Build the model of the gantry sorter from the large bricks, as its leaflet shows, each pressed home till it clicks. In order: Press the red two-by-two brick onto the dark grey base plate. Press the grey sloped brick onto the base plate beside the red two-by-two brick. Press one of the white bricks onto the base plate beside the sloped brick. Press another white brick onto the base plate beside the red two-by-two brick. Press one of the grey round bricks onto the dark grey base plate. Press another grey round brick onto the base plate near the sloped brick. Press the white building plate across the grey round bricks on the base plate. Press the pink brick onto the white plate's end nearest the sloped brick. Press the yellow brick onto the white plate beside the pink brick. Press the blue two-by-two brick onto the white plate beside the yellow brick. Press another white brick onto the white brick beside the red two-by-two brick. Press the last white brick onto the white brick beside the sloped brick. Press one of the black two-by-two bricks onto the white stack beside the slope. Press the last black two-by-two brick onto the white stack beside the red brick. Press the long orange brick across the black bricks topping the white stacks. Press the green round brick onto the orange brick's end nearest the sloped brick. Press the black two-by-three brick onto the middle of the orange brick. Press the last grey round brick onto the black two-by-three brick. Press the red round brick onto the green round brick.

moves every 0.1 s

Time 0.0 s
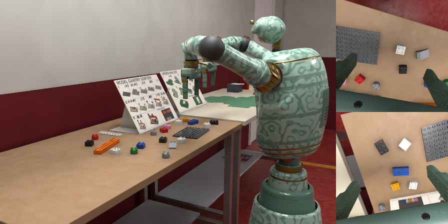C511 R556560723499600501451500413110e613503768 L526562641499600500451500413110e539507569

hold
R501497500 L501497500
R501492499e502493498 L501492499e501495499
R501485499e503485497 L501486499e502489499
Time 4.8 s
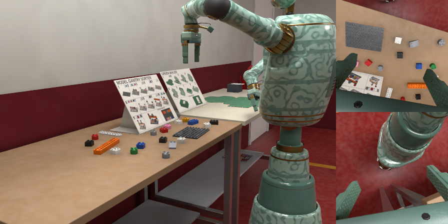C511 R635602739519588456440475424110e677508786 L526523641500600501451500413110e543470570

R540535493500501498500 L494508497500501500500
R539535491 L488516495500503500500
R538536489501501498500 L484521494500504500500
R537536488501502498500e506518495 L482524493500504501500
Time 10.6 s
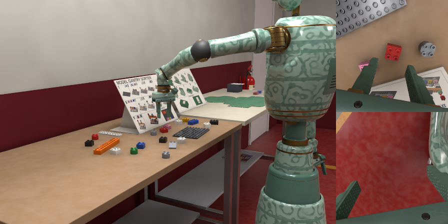C511 R720698728528596493416521450110e707574746 L494595686500600500412500453046e537510634

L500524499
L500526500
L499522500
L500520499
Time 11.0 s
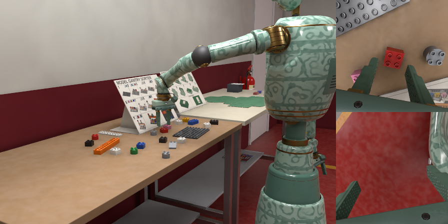C511 R720698728528596493416521450110e707574746 L494606686500600500412500453046e538516638

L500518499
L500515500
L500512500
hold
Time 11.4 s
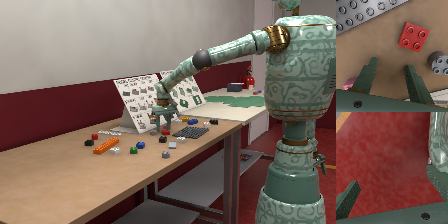C511 R720698728528596493416521450110e707574746 L494612686500600500412500453046e539521641

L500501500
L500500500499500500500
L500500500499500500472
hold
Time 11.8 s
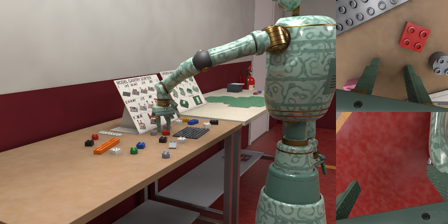C511 R720698728528596493416521450110e707574746 L494612686500600499412500453026e539521642

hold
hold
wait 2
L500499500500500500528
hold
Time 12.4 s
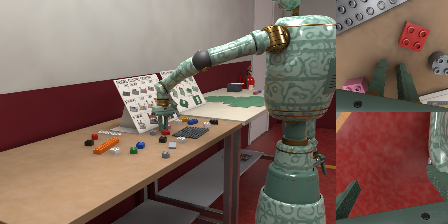C511 R720698728528596493416521450110e707574746 L494612686500600499412500453026e539521641

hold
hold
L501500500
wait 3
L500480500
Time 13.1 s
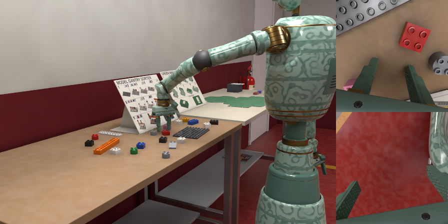C511 R720698728528596493416521450110e707574746 L494612686500600499412500453046e539521641

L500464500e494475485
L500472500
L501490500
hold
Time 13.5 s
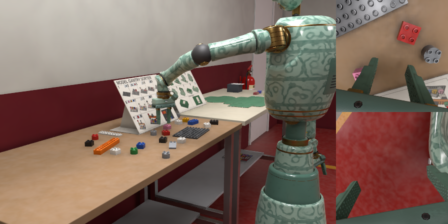C511 R720698728528596493416521450110e707574746 L494602686500600499412499453046e537515637

hold
L503499485500503500500
L506499470501506500500
L507500466501506500500
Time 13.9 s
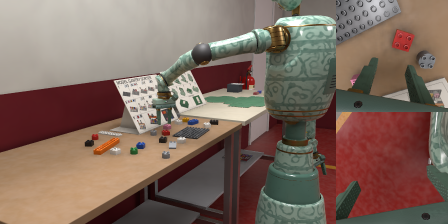C511 R720698728528596493416521450110e707574746 L495602682500600499410499456046e538514631

L506500471500505499500
L503500484
L501499495500502500500
hold
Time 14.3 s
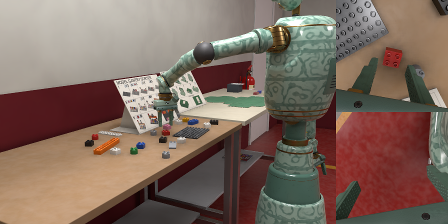C511 R720698728528596493416521450110e707574746 L497602672500600500408500462046e538513623

L500500500500500500500
hold
L501502500
L500512500
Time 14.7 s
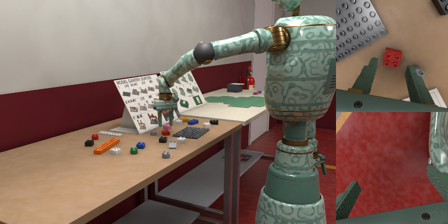C511 R720698728528596493416521450110e707574746 L497602672500600500408500462046e538513623

L500522500
L500523500
L500517500
L501509500
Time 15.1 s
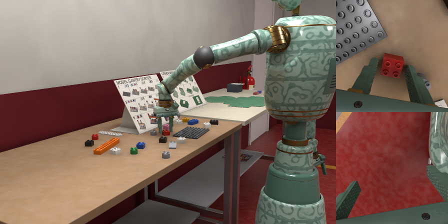C511 R719698728528596493416521450110e707574746 L497611672500600500408500462046e539518627

hold
hold
L500500499500500500472
hold
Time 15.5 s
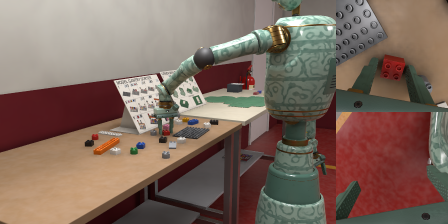C511 R720698728528596493416521450110e707574746 L497612672500600500408500462038e539518627

hold
hold
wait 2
L507489500500495500500
L515480499500490500500
